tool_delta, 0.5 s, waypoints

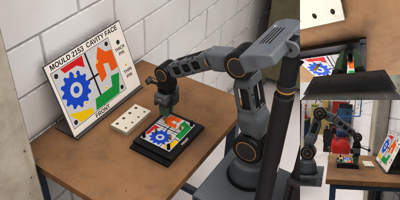R 42 1108 1349, -1 100 0, 59 1 81, 19. Base. Camera 1165, -1 62 79, 100 2 0

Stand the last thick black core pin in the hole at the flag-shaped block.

R500500462500500500540 B500500500
